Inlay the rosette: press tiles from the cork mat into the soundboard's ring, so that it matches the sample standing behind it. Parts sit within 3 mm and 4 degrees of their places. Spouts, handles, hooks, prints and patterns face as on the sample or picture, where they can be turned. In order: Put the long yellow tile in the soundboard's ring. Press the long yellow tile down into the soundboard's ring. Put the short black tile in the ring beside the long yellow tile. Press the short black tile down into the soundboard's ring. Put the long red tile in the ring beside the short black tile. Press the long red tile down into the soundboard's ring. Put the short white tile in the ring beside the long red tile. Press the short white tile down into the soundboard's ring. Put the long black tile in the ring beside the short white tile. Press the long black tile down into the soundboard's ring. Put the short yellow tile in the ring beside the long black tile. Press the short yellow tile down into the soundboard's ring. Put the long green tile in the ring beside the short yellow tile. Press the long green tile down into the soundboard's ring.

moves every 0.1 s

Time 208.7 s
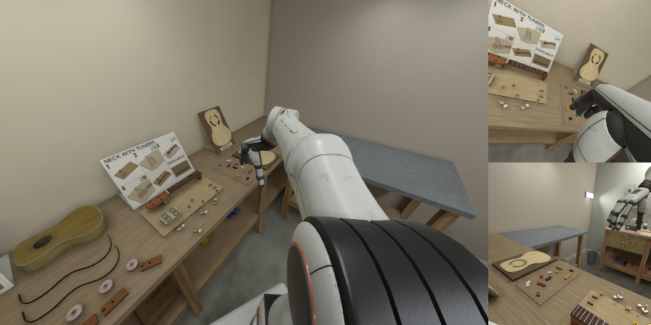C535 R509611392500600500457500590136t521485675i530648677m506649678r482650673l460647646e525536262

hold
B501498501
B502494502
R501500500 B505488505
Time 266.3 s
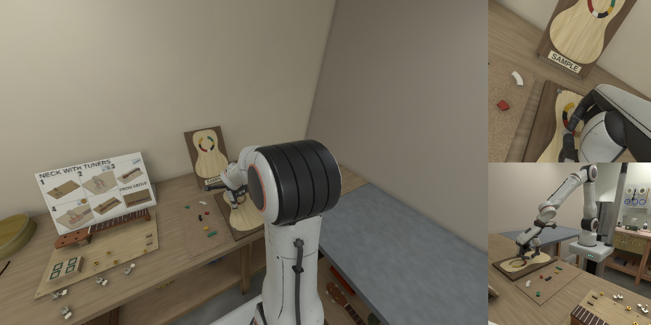C535 R490669398508599489487512598000t524551655i526580657m509564589r486561580l469559572e518538295

R510500506498487502500
R509500506498487502500
R509501506498487501500
R509502505498486501500
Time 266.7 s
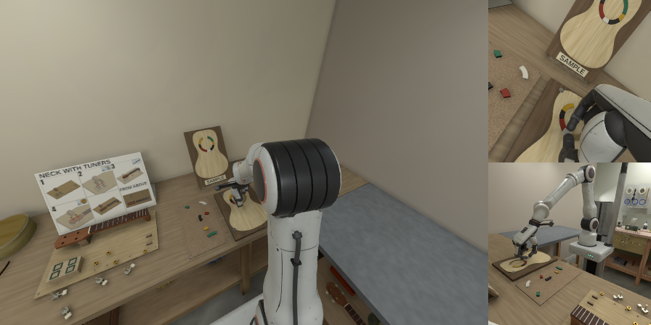C535 R494670401509599488468515594000t524551655i526580657m509564589r486561580l469559572e520539298

R510501506498485502500
R511502507498484502500
R511503508498483502500
R510506507498484502500
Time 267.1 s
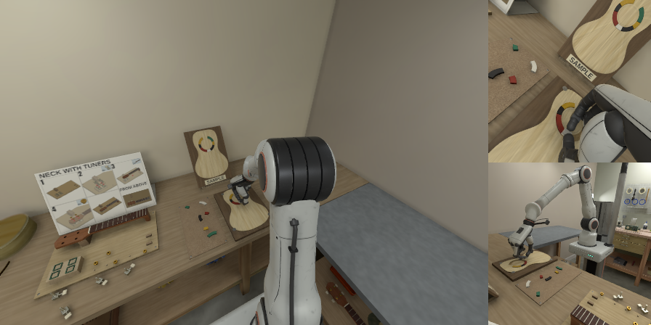C535 R498671404510599487446517583000t524551655i526580657m509564589r486561580l469559572e522541305

R509508506498486502500
R507506503498490502500
hold
hold
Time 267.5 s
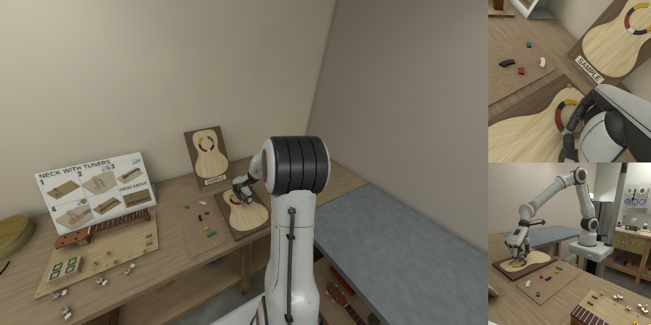C535 R501673406510598486434517573000t524551655i526580657m509564589r486561580l469559572e524544310

hold
hold
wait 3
R499499498
hold
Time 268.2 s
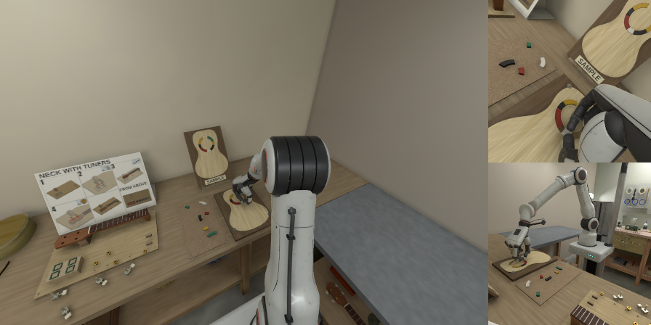C535 R500673406510598486435517574000t524551655i526580657m509564589r486561580l469559572e524544310

R500499499
hold
R501501500
R501504500500502499500
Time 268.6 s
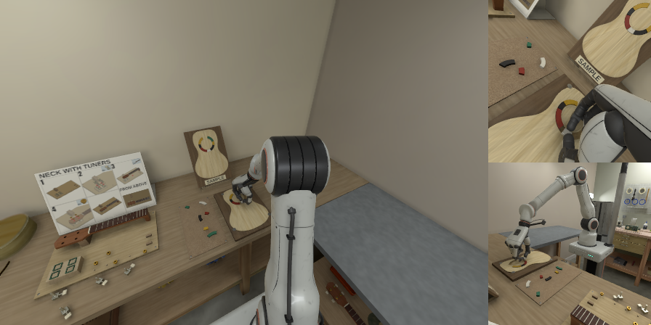C535 R500674406510598486435517574000t524551655i526580657m509564589r486561580l469559572e524544310

R500506500500504499500
R498504499501506500500
R498502499501507500500
R498500500501505500500
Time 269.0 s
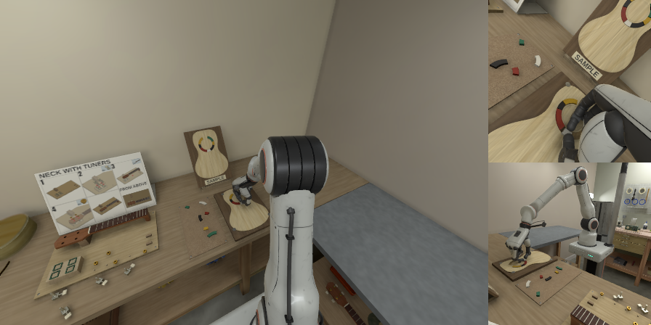C535 R500676406509598485442517579000t524551655i526580657m509564589r486561580l469559572e523544310

R497500501501503501500
R497500501504501503500
R499500500507500504500
R501500499509500505500
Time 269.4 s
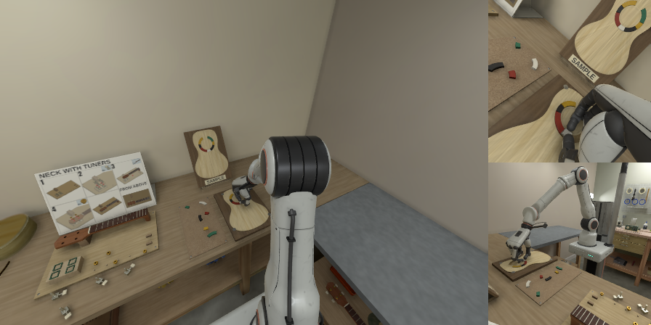C535 R498676407505600492442509581000t524551655i526579656m509564589r486561580l469559572e523543309

R502501498510500506500
R503501497t503510495i501492496
R503501496t502509496i501493497
R502500497t501504498i501497499
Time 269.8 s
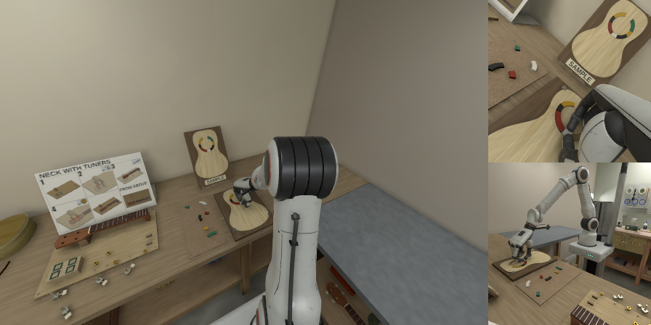C535 R499676406500600499442501582000t524551655i526579657m509564589r486561580l469559572e524542307

Rt500499500i501500500
Ri500501500
Rt499497500i499502500
Rt499497500i499503500
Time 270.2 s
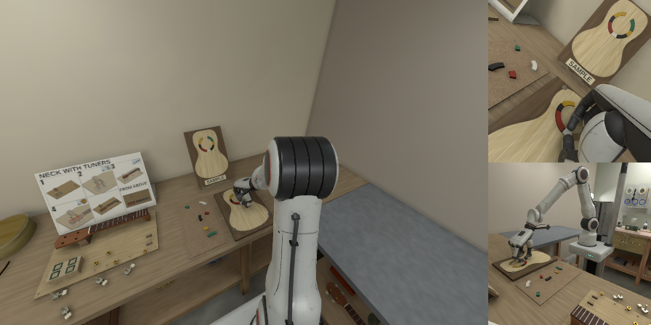C535 R499676406500600499442501582002t524549655i526581657m509564589r486561580l469559572e524542306

Rt500495500i499506500m500500501r500500501l500500501
Rt500497500m500499507r500498506l500499502
Rm500499508r500498505l501497508
R500499499m500500508r500498509l501498505
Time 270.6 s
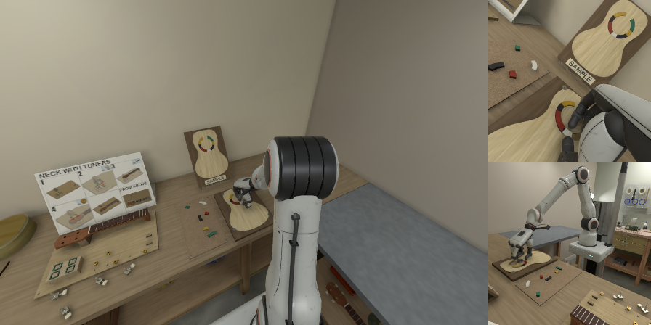C535 R499676406500600499442501582008t524545655i525586657m509563596r486559585l469557577e524542306

Rt501501500m500500508l502497505
Rm500500503r500499507l501498504
Rm500500503r500500503
Rm500500503r500500503l500500502
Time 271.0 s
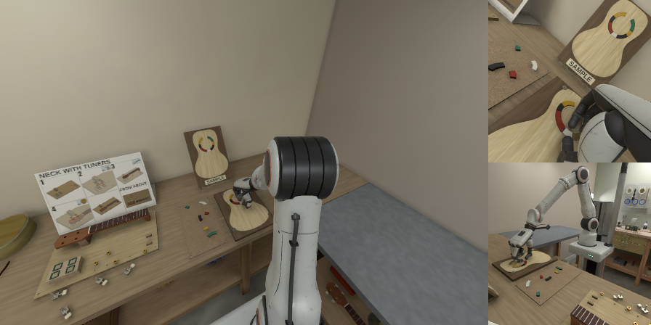C535 R499676406500600499442501582007t525546655i525587657m509563601r486557592l470554582e524542306

Rl500501502
hold
R501496499m500499502l500501502
R501492499
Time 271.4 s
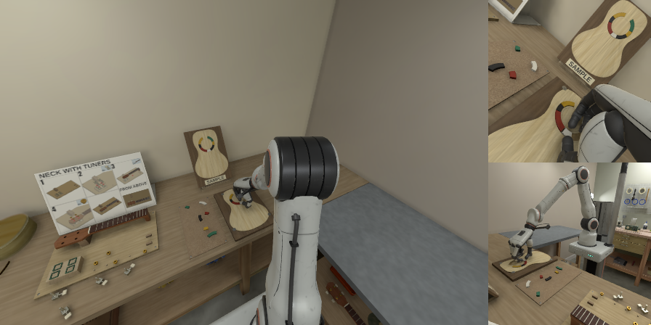C535 R499675406500600499442501582007t525546655i525587657m509562605r486557594l469555584e524542306

R504491496499500499500
R508495492497501498500
R510499491497501498500l501500500
R509501492498500498500
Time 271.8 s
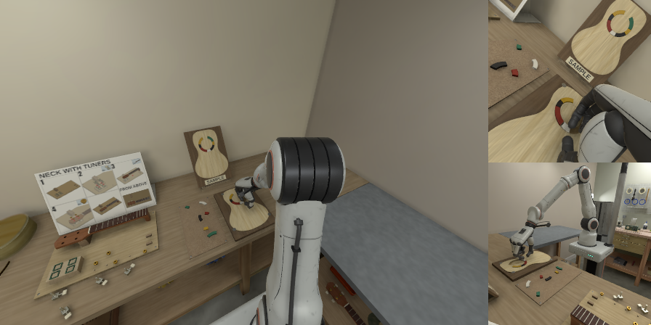C535 R503674403503600496443505582006t525546655i525587657m509562605r486557594l470556585e525541303

R505504495
R501507497
R500510499499500500500
R500512498t500500499
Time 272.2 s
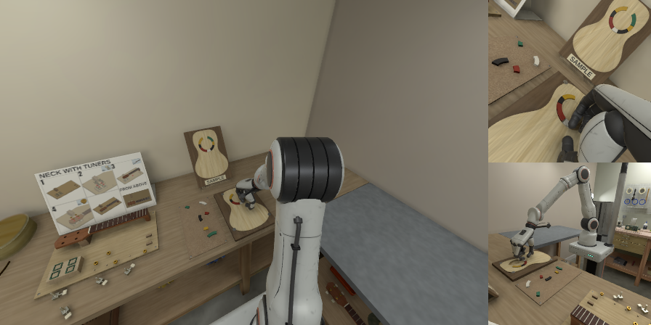C535 R503676403503600495443505582006t525546655i526585654m509562605r486557594l470556585e525541304

R500515497i499502502
R501516496
R501516496i498505505
Ri498506507
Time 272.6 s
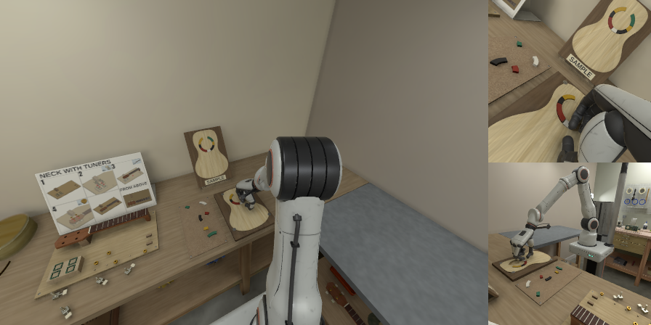C535 R503677404502600497443504582004t525547654i526583651m509562605r486557594l470556585e525542306

Ri498507508
Ri497509509
Ri497510510
R502507495i497511510
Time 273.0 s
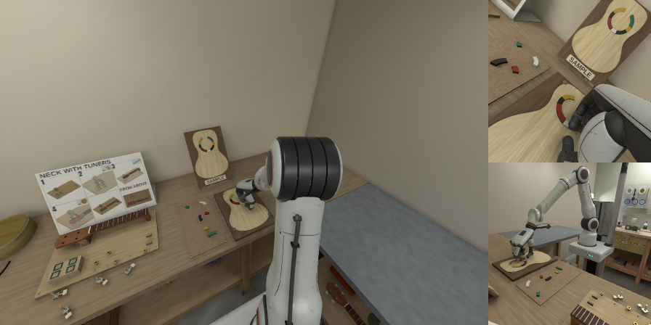C535 R503676404501600497443503582005t525547654i526583653m509562605r486557594l470556585e525542306

R502497495i497512510
R499494495i497511508
R495493495i498510506
R494497495i499506503
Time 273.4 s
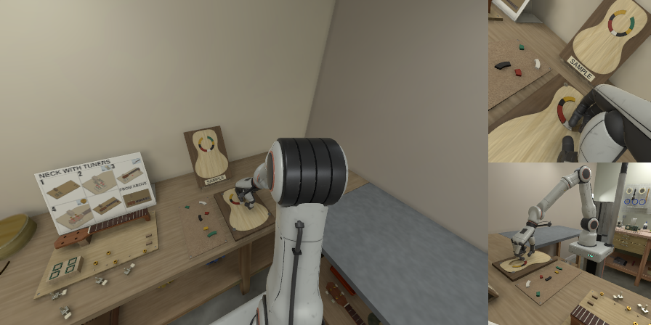C535 R502673401503600495443506582010t525546654i523594663m509562605r486557594l470556585e525540302

R496503497i500501500
R499510498i500498498
R500518498i500497498
R500521497i500497498
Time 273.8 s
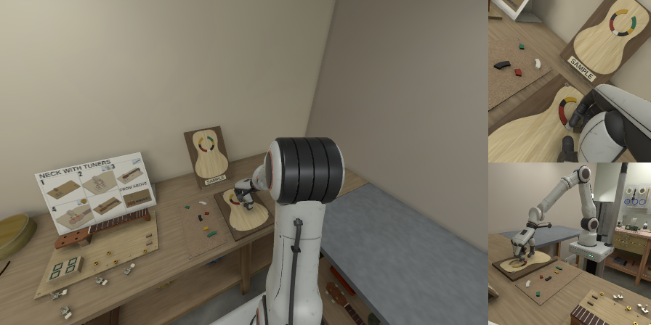C535 R501675402502600496443505582008t525546654i525590656m509562605r486557594l470556585e525541303

R501521495i500498501
hold
R502517492498499498500
Ri499500506
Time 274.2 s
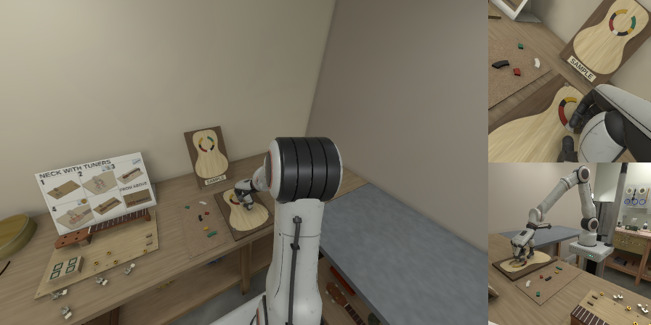C535 R501676403502600497443503582007t525547654i525588653m509562605r486557594l470556585e525541305

hold
Ri499500507
R502516492
R502506492i499501507
R501493491i499501507
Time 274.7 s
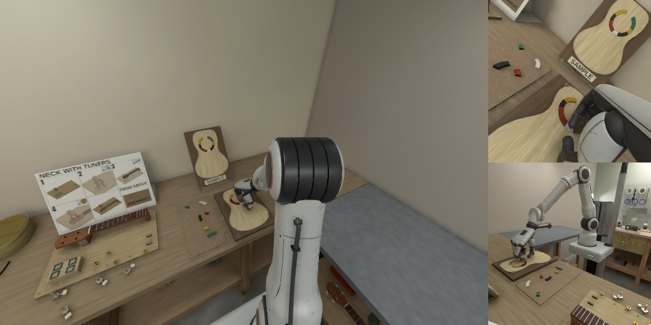C535 R501675402502600496443504582007t525547654i525588658m509562605r486557594l470556585e525541304

R494488491498494498500i499501506
R484486492499487499500i500500501
R470488490499478500500i501499496
R457492486499469501500i501498495
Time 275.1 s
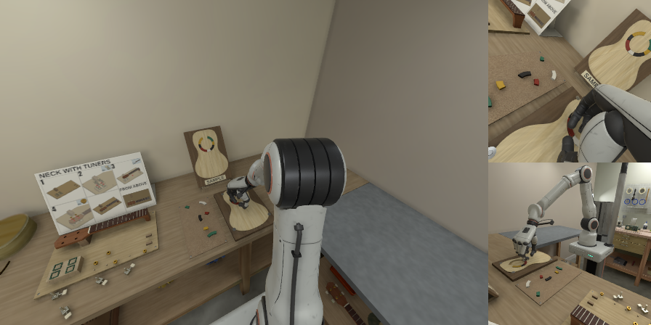C535 R492670397504600496424506565007t525546654i525588659m509562605r486557594l470556585e524540301

R450496484499464502500
R448499483499463503500
R448502482500463504500
R449504483500464504500
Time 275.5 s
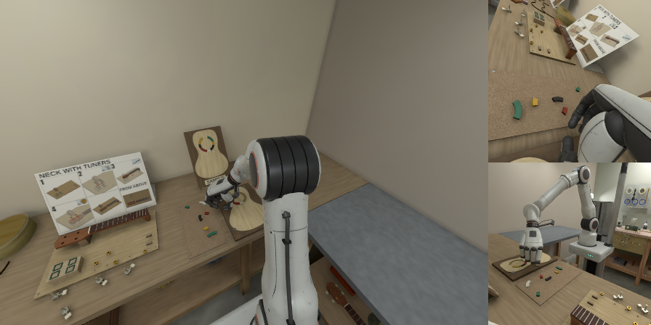C535 R469670390504600499401504515006t525546654i525587657m509562605r486557594l470556585e519543308

R449507483500464504500
R450510483499465504500
R461513486499472503500
R475513491500482503500
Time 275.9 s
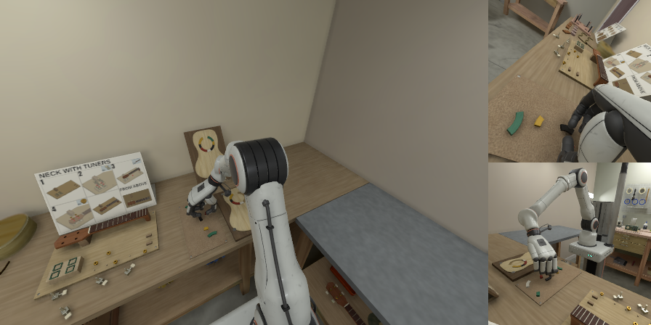C535 R451675384502600500405502469006t525546654i525587657m509562605r486557594l470556585e509550319

R488508495500491503500
hold
R500500500
hold
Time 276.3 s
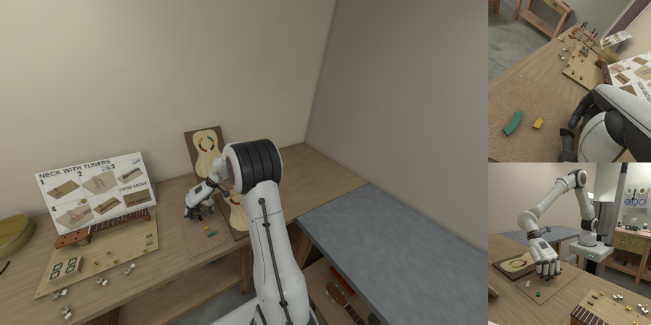C535 R448677383500600500406500465006t525546654i525587657m509562605r486557594l470556585e507552321

R501500500500500500500
hold
R499500500
R495502501500503500500
R493503502500504500500
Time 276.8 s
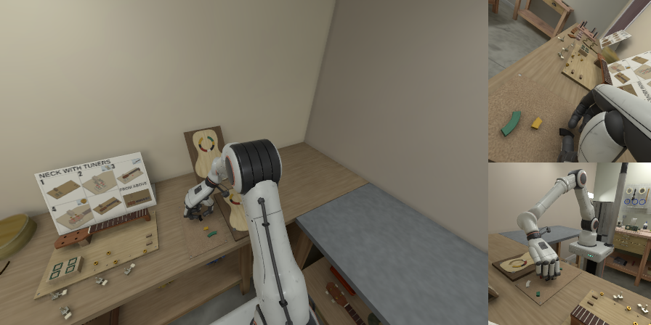C535 R447677384500600500406500466006t525546654i525587657m509562605r486557594l470556585e507553322

R496505500
R500505500t500504501i501495500
R501503499
Ri500494499
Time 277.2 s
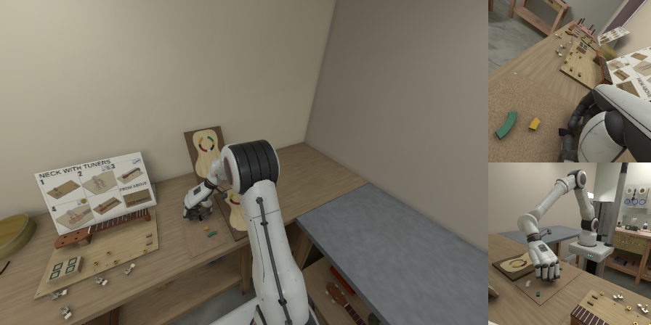C535 R446679384500600500405500468002t525549655i526583657m509562605r486557594l470556585e506553322

R501500499t500504500i500494500
Ri500495500
Rt500504499i501495500
Rt500502498i501497498m499500500r500500499l500500499
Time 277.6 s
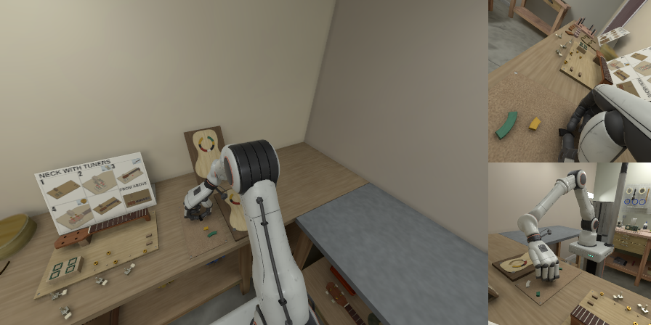C535 R446679384500600500405500468000t525551656i526579658m509562605r486557594l470556585e506553322

Rt500505496i501494496m500500496r500500496l500500497
R500498499t501509494i501492494m500499495l501500496
R500495499t501509495m500500495r500500496l501501496
R501492500t501511495i502491495m500500495r500500496l501501496
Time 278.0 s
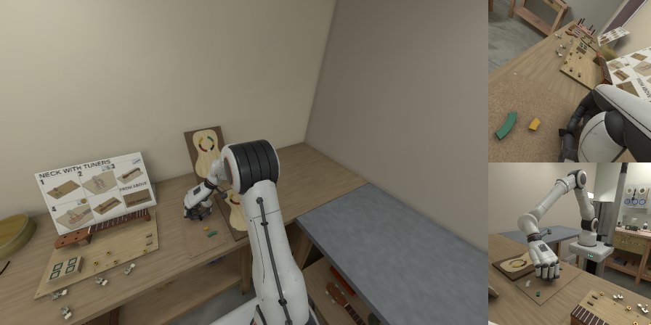C535 R446679384500600500405500468000t524550655i526579656m509561600r486557590l470556581e506553322

R501489500i502491496m500500495r500500496
R501489499m500500496r500501496l500501497
Rm500500496r500501496l500501497
Rm500500496r499501496l500501497
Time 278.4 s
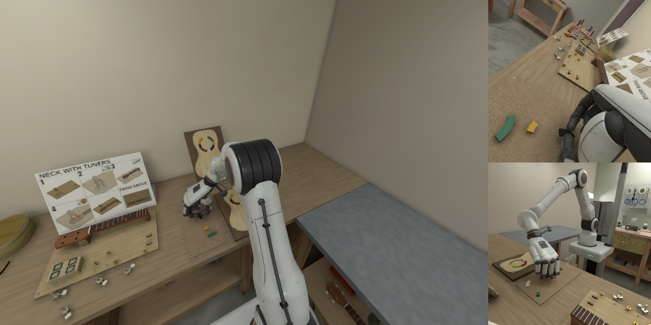C535 R446675384500600500405500468000t525551655i527579657m509562595r486558585l470558576e507552320

hold
Ri501490495m500501497r499501497l500501497
R502497500499503500500
R505493503496510498500
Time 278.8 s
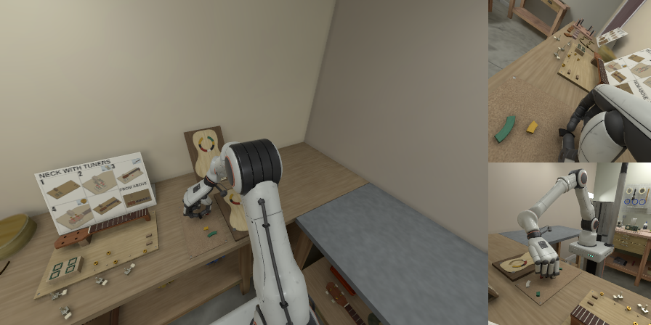C535 R446675384500600499405500469000t524551655i526579657m509562591r486559581l469559573e507552320

R511491506495520496500m500502498r500502499l500501499
R516491509495530494500
R519492509495537493500
R520493509497538492500
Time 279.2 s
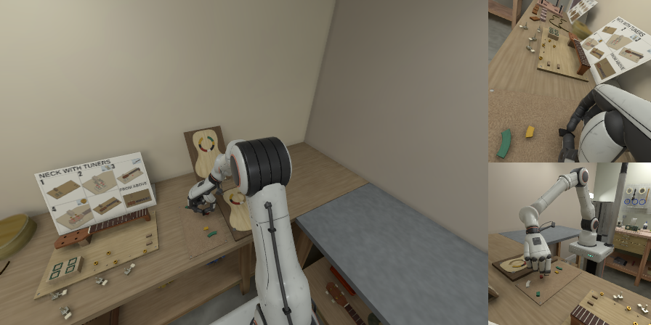C535 R453672387506599489401507510000t524551655i526579657m509564589r486560580l469560572e511548315

R520494509499537492500
R517495508501532492500
R516497507501529492500
R514497506502526493500
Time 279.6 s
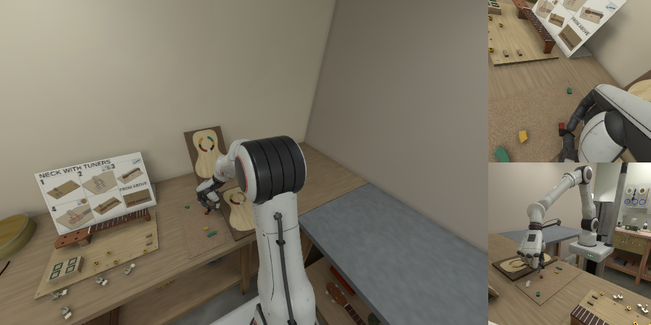C535 R460670391510598483419518556000t524551655i526579657m509564589r486560580l469560572e513543307

R513497505503524493500
R512497505503522493500
R512498505502521493500
R512498505502521493500
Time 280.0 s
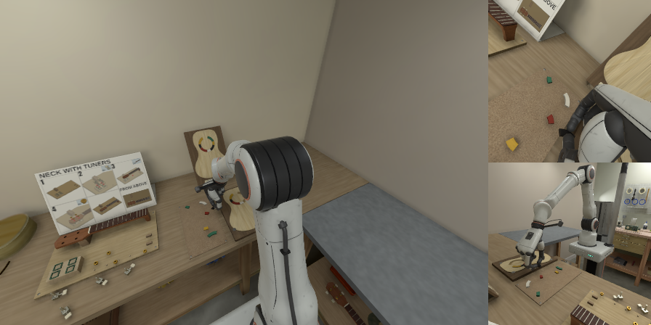C535 R466669393512597481446523581000t524551655i526579657m509564589r486560580l469560572e513541302

R512498504503521493500
R512498504503521493500
R512498505503522493500
R513499506504523492500
